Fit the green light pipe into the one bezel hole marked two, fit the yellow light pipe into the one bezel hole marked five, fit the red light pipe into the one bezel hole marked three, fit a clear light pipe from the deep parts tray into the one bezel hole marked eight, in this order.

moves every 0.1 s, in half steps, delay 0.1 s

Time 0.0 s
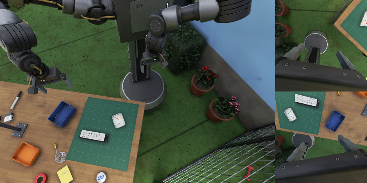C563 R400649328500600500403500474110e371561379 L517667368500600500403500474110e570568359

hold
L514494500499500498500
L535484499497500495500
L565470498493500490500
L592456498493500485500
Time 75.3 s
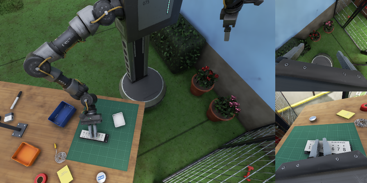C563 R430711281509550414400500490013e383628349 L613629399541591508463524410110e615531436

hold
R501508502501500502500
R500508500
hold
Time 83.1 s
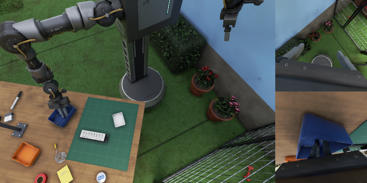C563 R376720315511582444598500520013e371601362 L613629400541591508463524410110e615531436

hold
hold
R500502500501500502487
hold
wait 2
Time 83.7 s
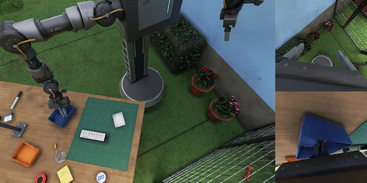C563 R376720316511582444598500520002e371601362 L613629400541591508463524410110e615531436

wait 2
R499504498504500499507
R499504498510500501500
R499504498514500503500
R502504499514500503500
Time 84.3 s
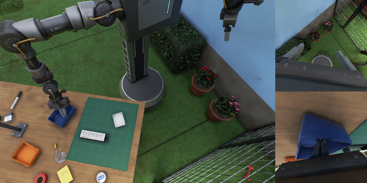C563 R376721315510586449598500520002e371600362 L613629400541591508463524410110e615531436

R502504499508500502507
R500502500
R500498500
R500490500
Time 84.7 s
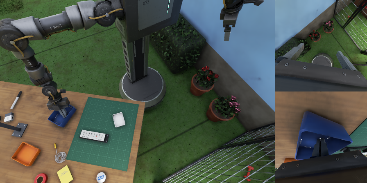C563 R376721315510587452598500520003e371598363 L613629400541591508463524410110e615531436

R502478499
R502466499500502500500
R505454497499510496500e493462526
R507446493499520491500
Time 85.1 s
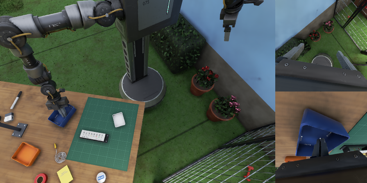C563 R377714315509587452599499517003e370593366 L613629399541591508463524410110e615531436

R514446489500534486500
R521454484501548480500
R527468480500558474500
R530480476498566471500
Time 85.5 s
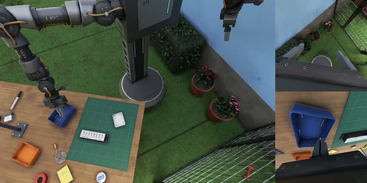C563 R380705313506586450599488491003e370586370 L613629400541591508463524410110e615531436

R530486476496568469500
R530490476495568467500
R530492476494568468500
R531494478493568467500
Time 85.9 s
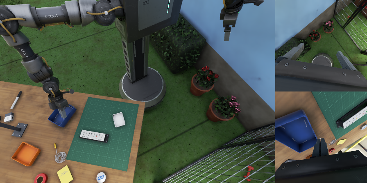C563 R386703308500584446578466447003e369588370 L613629399541591508463524410110e615531436

R531496478492568465500
R532498477490568463500
R531496475489566464500
R531496475488566463500
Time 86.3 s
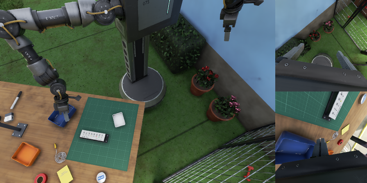C563 R393702303493581442533447422003e370593367 L613629399541591508463524410110e615531436

R530498476486566464500
R531498478485564462500
R529498479485562462500
R530500476484562460500
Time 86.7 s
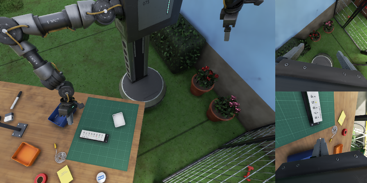C563 R399701297486578438474437426003e371598363 L613629399541591508463524410110e615531436

R530500476481564460500
R531500478481562460500
R531500478480560458500
R530502476479560456500
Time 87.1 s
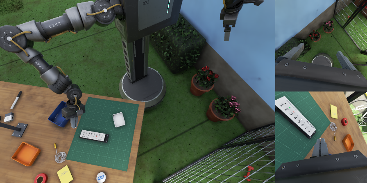C563 R405701293481574436434442452003e373605358 L613629399541591508463524410110e615531436

R530502476477558458500
R530502476476558459500
R527506480478552462500
R522506483481542467500
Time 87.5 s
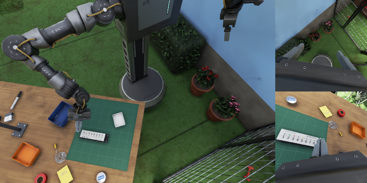C563 R412702287475569432406465499003e377612352 L613629399541591508463524410110e615531436

R517506489486530475500
R510504493491518487500
R503502498496508493500
hold
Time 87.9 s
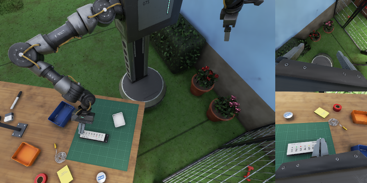C563 R414703285473568432404477515003e379615349 L613629399541591508463524410110e615531436

hold
hold
hold
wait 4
R503508501494498506492
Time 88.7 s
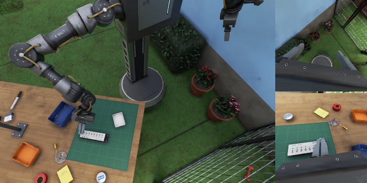C563 R414703285473567431404477516003e379615349 L613629399541591508463524410110e615531436

R504516499487494513500
R504520502484494515500
R504516502484494513500
R501510502487496513500e517536486
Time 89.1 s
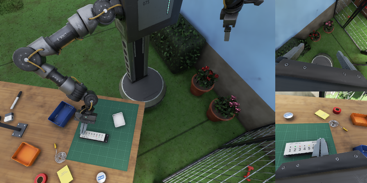C563 R415707286470559425406470515002e381620349 L613629399541591508463524410110e615531436

R497508499487496513500
R498508497487496513500
R496510501489496512500
R496510501489498509500
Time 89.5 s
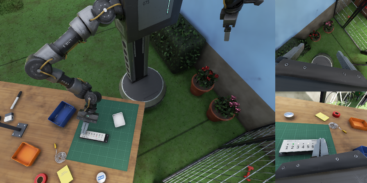C563 R415709286468550420408463514002e387630344 L613629399541591508463524410110e615531436

R497510499493498507500
R499510498
R502506499498500501500
hold
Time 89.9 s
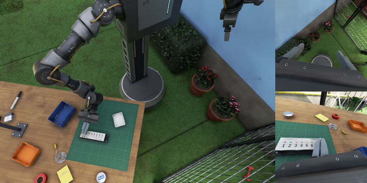C563 R414711286467546418409461515002e390635343 L613629400541591508463524410110e615531436

R501502502
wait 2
R503502501
hold
R504504499
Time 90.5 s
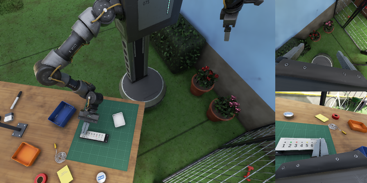C563 R414711286466546418409461515002e391635342 L613629400541591508463524410110e615531436

R504504499
R504504499499500496500
R503504501500500488500
R500502500498500482500
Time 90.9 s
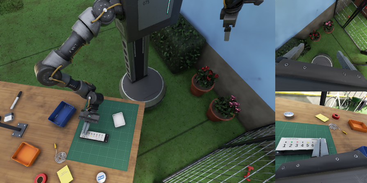C563 R415711286467546418409463516002e390635343 L613629400541591508463524410110e615531436

R498502501496500476500
R498502501496500472500
R497502502498498471500
R497502502497498473500
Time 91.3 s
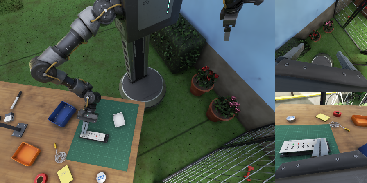C563 R414711286475549416404479517002e385629346 L613629400541591508463524410110e615531436

R497504502496500476500
R497504502497500478500
R498504501500500481500
R498504501500500488500
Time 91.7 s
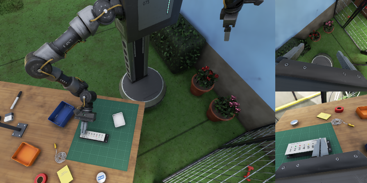C563 R414711287485550415401498516002e382626348 L613629400541591508463524410110e615531436

hold
R500498500
hold
hold
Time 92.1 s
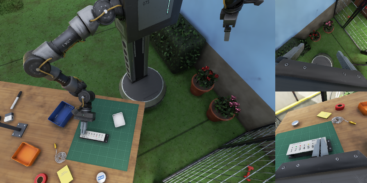C563 R414712287486550415401500516002e382626349 L613629399541591508463524410110e615531436

hold
hold
R500500500500500500511
hold
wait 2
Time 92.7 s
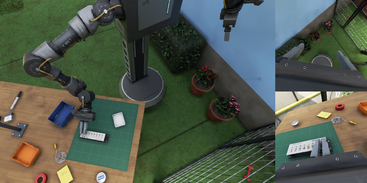C563 R414712287486550415401500516013e382626349 L613629399541591508463524410110e615531436

R500498500
R496492498
R491488497
R487492494
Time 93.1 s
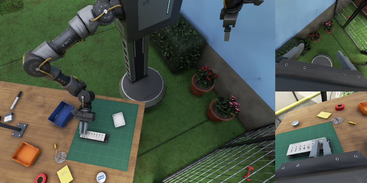C563 R413710286486550415401500516013e381625349 L613629399541591508463524410110e615531436

R484500494
R487506494
R496510498
R501512502
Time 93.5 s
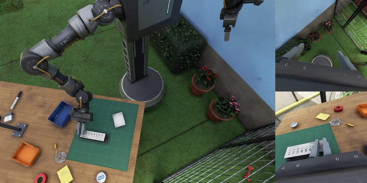C563 R410711285486550415401500516013e381624349 L613629399541591508463524410110e615531436

R501510502
hold
hold
hold
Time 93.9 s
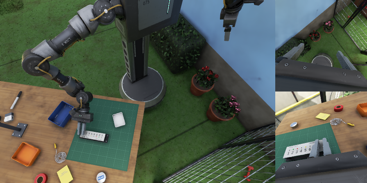C563 R411711285486549414401501517013e381625349 L613629400541591508463524410110e615531436

R500500500
R501490502503500501517
R502476503
R504462507498500501532
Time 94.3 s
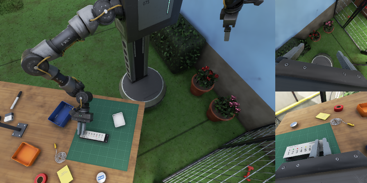C563 R411709285486550415401500517030e380623350 L613629399541591508463524410110e615531436

R512450511
R514446515496500501500
R514452515496500501500
R513464513496500501500
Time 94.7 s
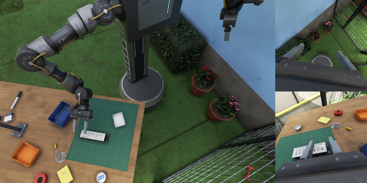C563 R413700288486548414401500516050e378619352 L613629400541591508463524410110e615531436

R507480507
hold
hold
hold
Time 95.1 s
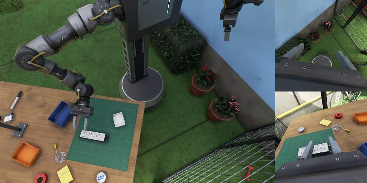C563 R414697289486547413401500517050e378619352 L613629399541591508463524410110e615531436

hold
hold
hold
hold
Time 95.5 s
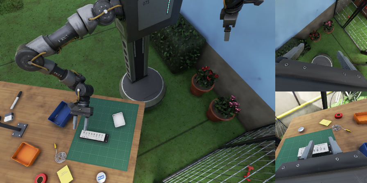C563 R414697289486547413401500517050e378619352 L613629399541591508463524410110e615531436

hold
hold
hold
hold
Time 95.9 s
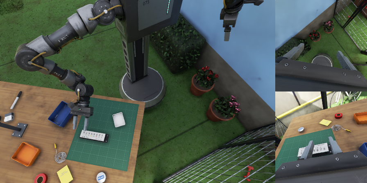C563 R414697289486547413401500517050e378619352 L613629399541591508463524410110e615531436

done
